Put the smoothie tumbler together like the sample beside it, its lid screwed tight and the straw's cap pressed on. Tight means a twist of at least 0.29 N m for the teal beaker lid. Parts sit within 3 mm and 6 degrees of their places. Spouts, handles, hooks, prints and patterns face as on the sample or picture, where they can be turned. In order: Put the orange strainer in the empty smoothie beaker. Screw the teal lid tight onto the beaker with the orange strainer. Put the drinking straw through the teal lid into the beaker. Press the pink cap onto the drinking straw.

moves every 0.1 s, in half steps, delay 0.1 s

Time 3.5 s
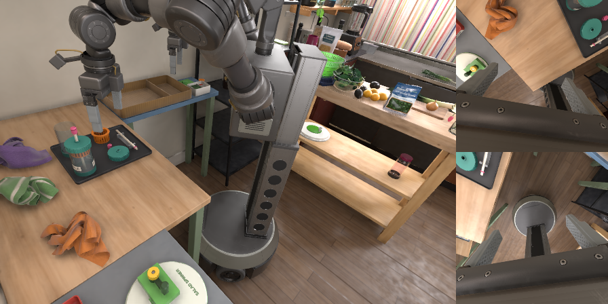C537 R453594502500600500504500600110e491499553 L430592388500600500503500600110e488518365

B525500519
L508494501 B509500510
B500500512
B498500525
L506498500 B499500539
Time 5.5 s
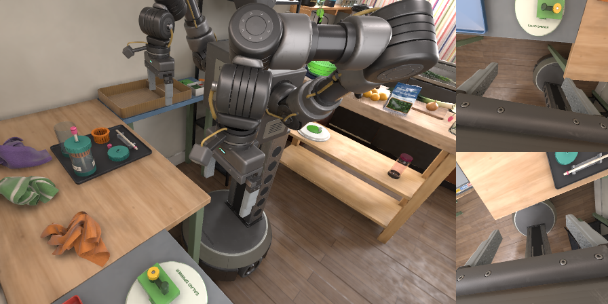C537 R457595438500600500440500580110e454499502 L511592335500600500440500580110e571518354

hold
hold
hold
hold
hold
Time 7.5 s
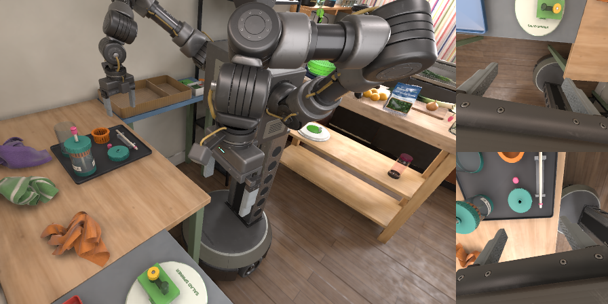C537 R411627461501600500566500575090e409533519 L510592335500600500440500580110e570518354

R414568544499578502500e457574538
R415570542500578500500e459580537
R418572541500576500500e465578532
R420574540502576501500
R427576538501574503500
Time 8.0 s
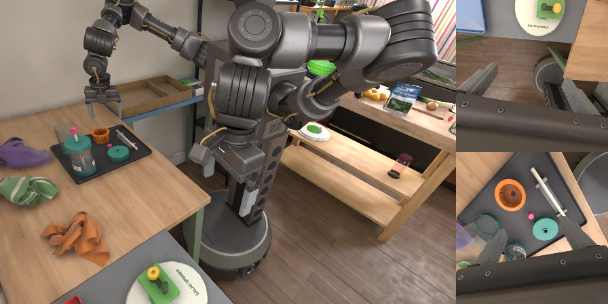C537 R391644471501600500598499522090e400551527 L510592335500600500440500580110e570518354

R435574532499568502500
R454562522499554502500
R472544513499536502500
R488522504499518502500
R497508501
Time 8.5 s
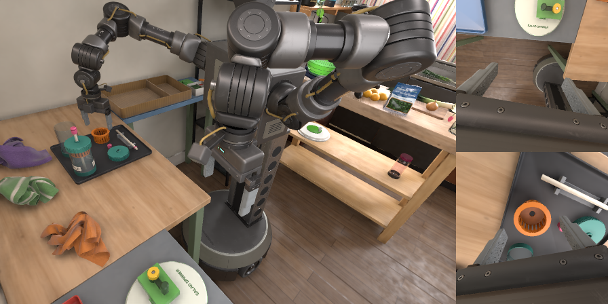C537 R381657476500600500598500483090e397560529 L510592335500600500440500580110e570518354

hold
hold
hold
R503510499
R505522498
R505532498
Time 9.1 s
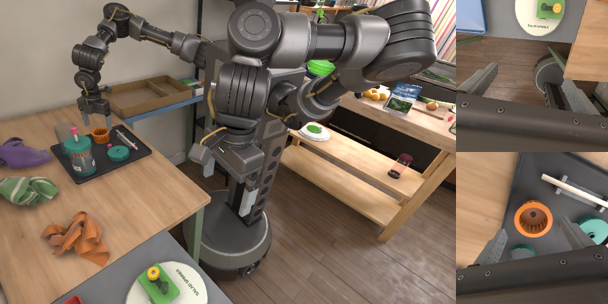C537 R382658476500600500598500482090e396562529 L510592335500600500440500580110e570518354

R501532498
R500524500
hold
R500504500
hold
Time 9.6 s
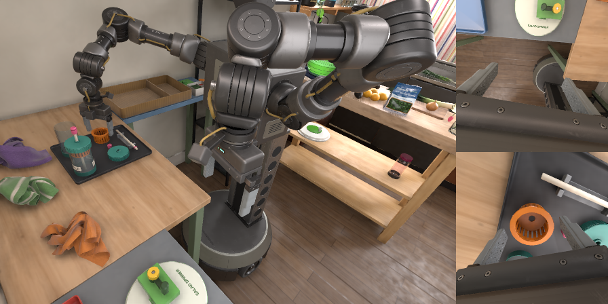C537 R382664476500600500598500482090e396565528 L510592335500600500440500580110e570518354

R500500500500500500472
R500500500
hold
hold
hold
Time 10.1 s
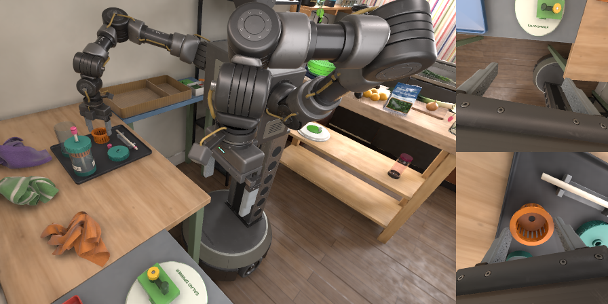C537 R382664476500600500598500482071e396565528 L510592335500600500440500580110e570518354

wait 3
R500486500
R498468499
R496434494
R493408491
R486388480
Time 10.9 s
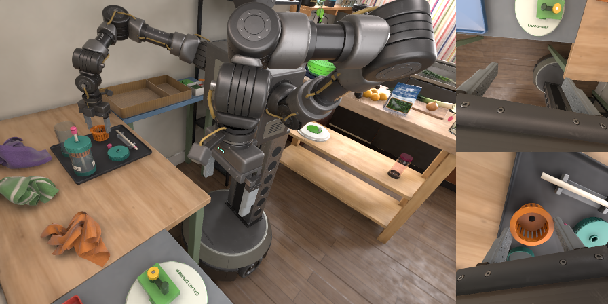C537 R382659476500600500598500482071e396562529 L510592335500600500440500580110e570518354

R478386471
R467390456
R456400444
R446416432
R441436422
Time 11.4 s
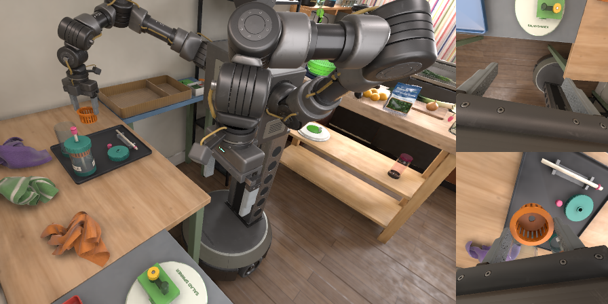C537 R375633468500600500598500482071e401549522 L510592335500600500440500580110e570518354

R441470422
R446500430
R460520452
R475526474
R490518492
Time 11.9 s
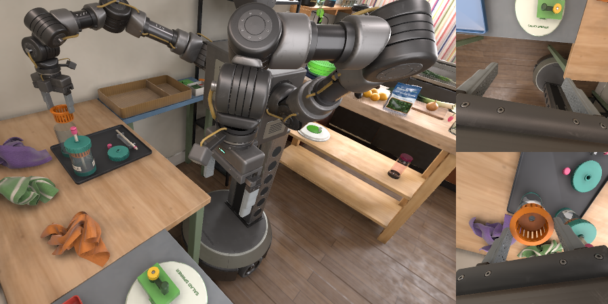C537 R363627451500600500598500482071e405549496 L510592335500600500440500580110e570518354

hold
hold
hold
hold
R501508503
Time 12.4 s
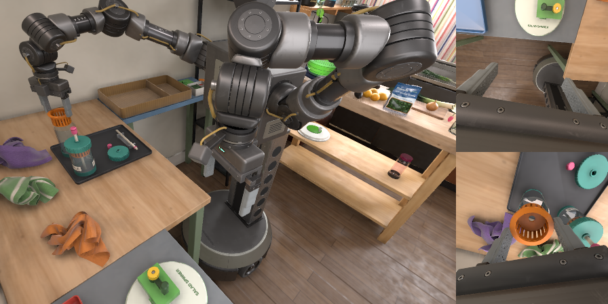C537 R362629450500600500598500482071e405551495 L510592335500600500440500580110e570518354

R503518503
R505538504
R504552501
R502558501
R500550500
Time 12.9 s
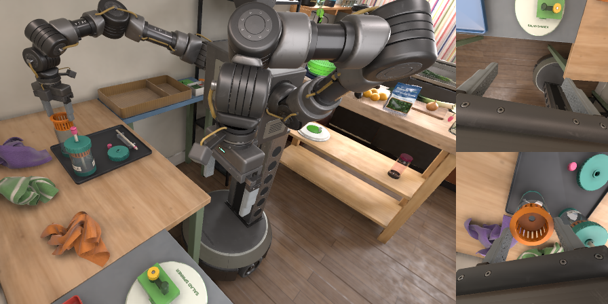C537 R362636451500600500598500482071e403556496 L510592335500600500440500580110e570518354

R502534501
R500518500
R500506500
hold
hold
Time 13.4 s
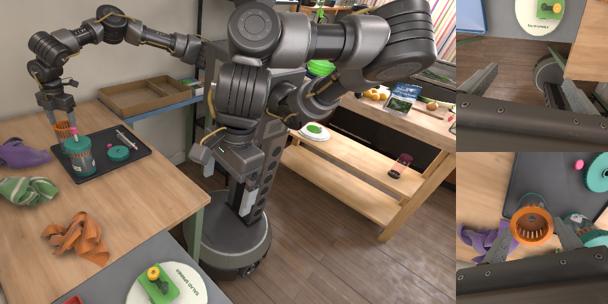C537 R362642450500600500598500482071e402559497 L510592335500600500440500580110e570518354

R500500500500500500513
hold
hold
hold
R504494501
R506482500500498500500
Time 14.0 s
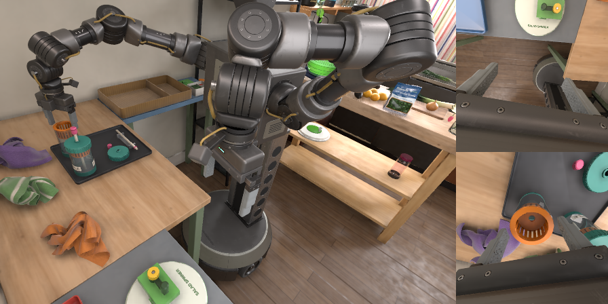C537 R362642450500600500598500482084e402558497 L510592335500600500440500580110e570518354

R525466502500496500512
R552456502500490500500
R583464504500488500500
R606486506500484500500e497468550
R619514506501484498500
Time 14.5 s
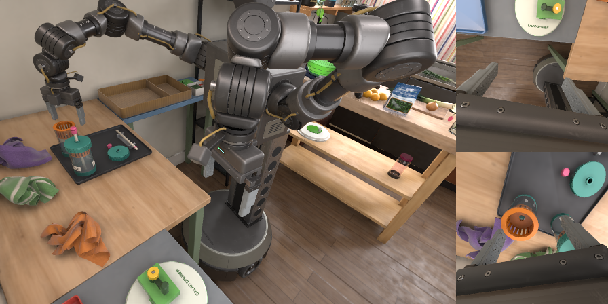C537 R371636451499600500599500487096e402552503 L510592335500600500440500580110e570518354

R619536504501482498500
R613558504501482498500
R603574503501482498500
R588586504501482498500
R571598502498484499500
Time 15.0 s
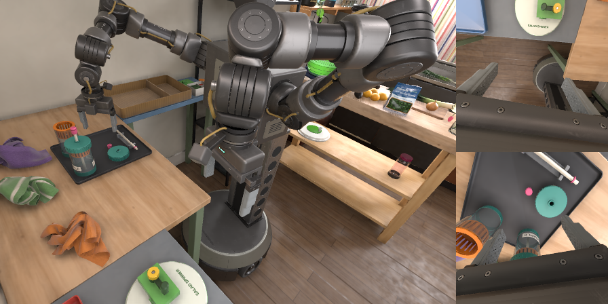C537 R398644452499600500600501501096e400554509 L510592335500600500440500580110e570518354

R548590502498486499500
R527572501500490500500
R510542501501494498500e498520489
Re500506494
hold
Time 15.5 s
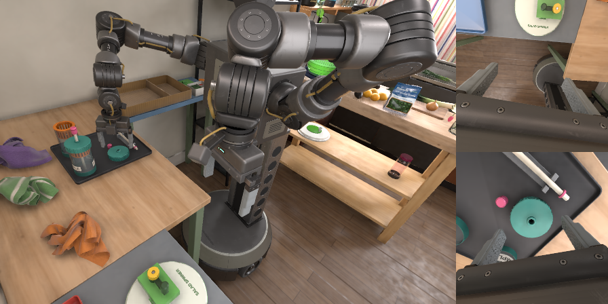C537 R408663452500600500599500511096e398565505 L510592335500600500440500580110e570517354

hold
R500500500
hold
R498508499
R497518501
R497530501
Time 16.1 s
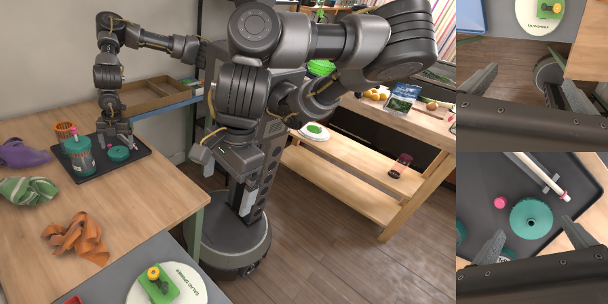C537 R408665452500600500599500511096e398566505 L510592335500600500440500580110e570517354

R497538501
R498536499
R500532500
R500520500
hold
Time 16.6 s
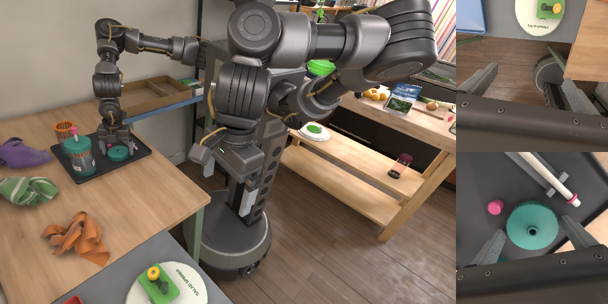C537 R408672452500600500599500511096e397571503 L510592335500600500440500580110e570517354

hold
R500500500
R500500500499500502471
hold
hold
R500500500
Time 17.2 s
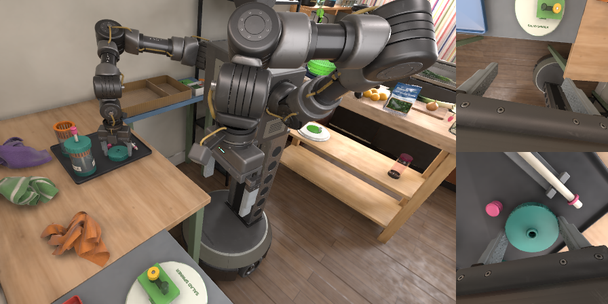C537 R408673452500600500599500511080e397572503 L510592335500600500440500580110e570517354

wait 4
R500488500
R497470501500502500500
R487440500500506500500
R475416499501510498500
R456402497500512500500
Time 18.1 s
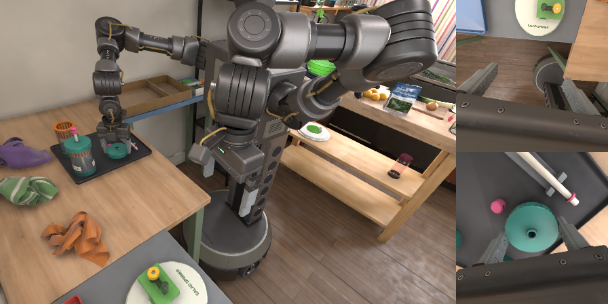C537 R406666452500600500600500509080e398566506 L510592335500600500440500580110e570517354

R443400499500514500500
R430406499500516500500
R422410498500516500500e516444508
R414416497500516500500
R410422496500514500500
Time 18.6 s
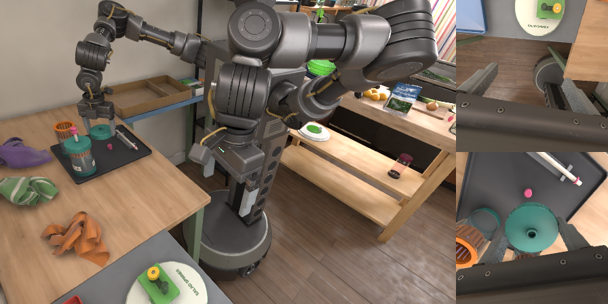C537 R393645452500600500600500499080e400555509 L510592335500600500440500580110e570518354

R406430496502516501500
R401438497502516501500
R406458496501514503500
R412480496499512502500
R439502499499510502500
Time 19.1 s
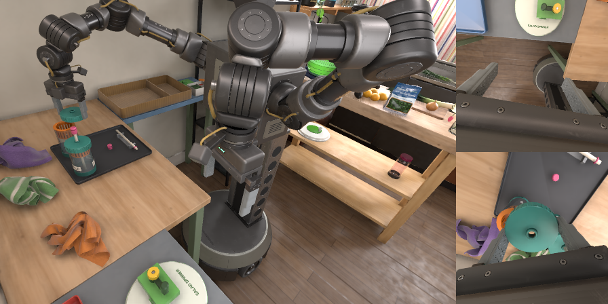C537 R371629451501600500599499486080e404549502 L510592335500600500440500580110e570518354

R462512499
R485512501
hold
hold
R500500500
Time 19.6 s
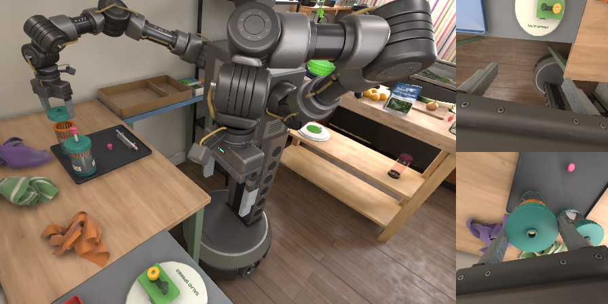C537 R362631451500600500598500482080e404552497 L510592335500600500440500580110e570518354

hold
hold
R500508500
R501516498
R501534498
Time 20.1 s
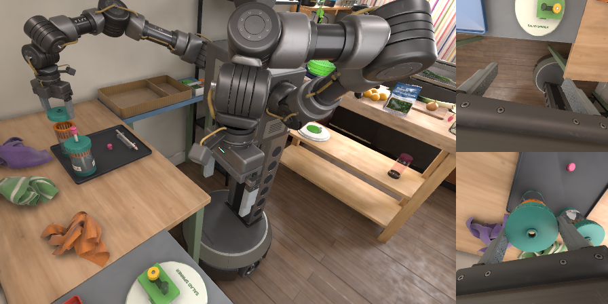C537 R362631451500600500598500482080e404552496 L510592335500600500440500580110e570518354

R501546498
R500550500
R500542500
R500528500
R500516500
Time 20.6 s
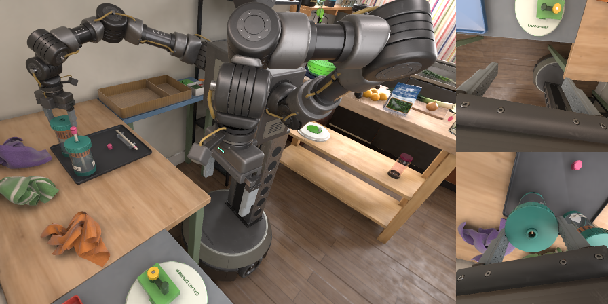C537 R362642450500600500598500482080e402558497 L510592335500600500440500580110e570518354

hold
hold
hold
R502512501500512500500
R502522501500528500500
R500522500500564500500
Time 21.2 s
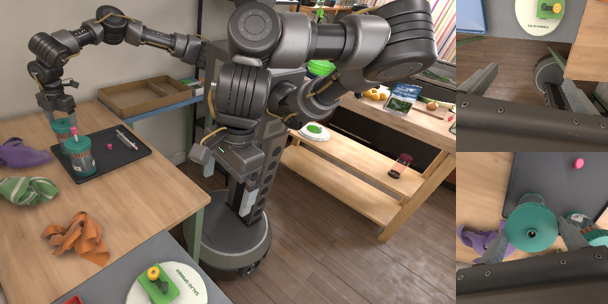C537 R362644450499600500597500475080e401560497 L510592335500600500440500580110e570518354

R500518500501598498500
R500518500501620498500e496518499
R500518500501624498500e497512501
R502518501500626500500e497508501
R500518500501628498500e499510504
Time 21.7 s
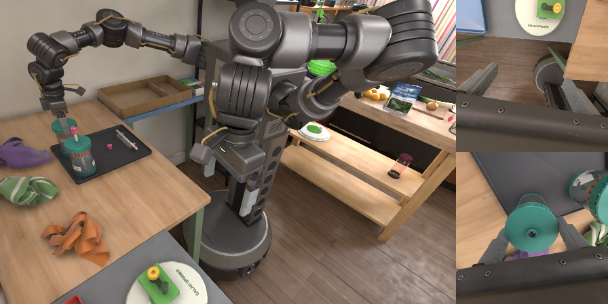C537 R362644451499600500550501414080e401562497 L510592335500600500440500580110e570518354

R500518500499628497500e498506499
R501518498499626497500e497510501
R501518498498626499500e496510501
R501516498498626499500e496508505
R501516498498626499500e496506505
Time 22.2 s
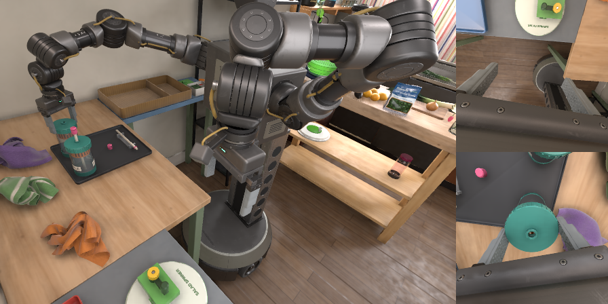C537 R362644451500600501444500417080e401562497 L510592335500600500440500580110e570518354

R501516498498628499500e495510507
R501516498498628499500e496508505
R499516497498626499500e497506503
R499516497498626499500e496508505
R499516497500626500500e498506506
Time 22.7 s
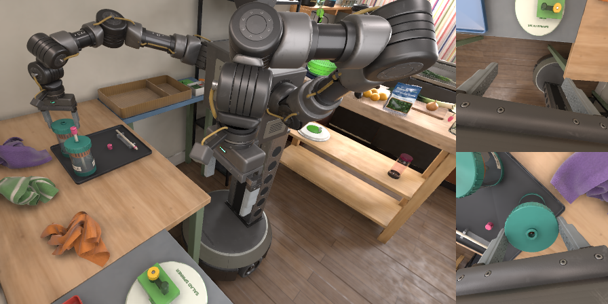C537 R363644451500600500400500506080e401562497 L510592335500600500440500580110e570517354

R499516497500626500500e497510501
R498514499500626500500e497506501
R498514499500628500500e497508501
R498514499500626500500e497512503
R498514499500626500500e496514505
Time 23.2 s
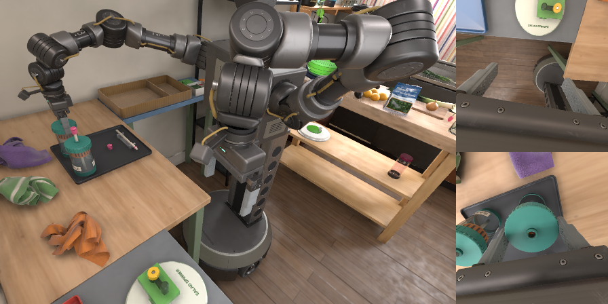C537 R363644450500600500444500583080e401562497 L510592335500600500440500580110e570518354

R497514501500618500500e495514502
R497514501500580500500e497508503
R497514501500540500510e497508501
R497514501500510500509
hold
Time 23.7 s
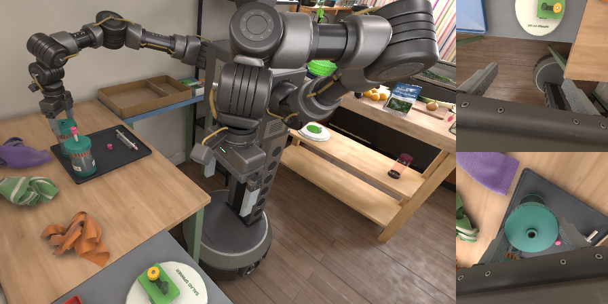C537 R363644450500600500507500600081e400564497 L510592335500600500440500580110e570518354

hold
R498502499500492500500
R502502501500452500500
R503506499500408500500
R500512500500380500500
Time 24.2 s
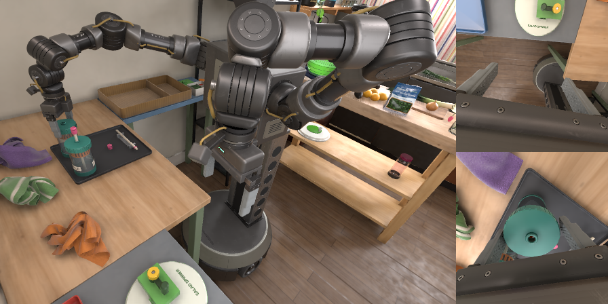C537 R363647451500600500479500598089e400564497 L510592335500600500440500580110e570518354

R498512499500372500500e506482496
R499514502500370500500e504484499
R502512501500370500500e501498496
R500512500500370500500e499508497
R500514500500370500500e498510499
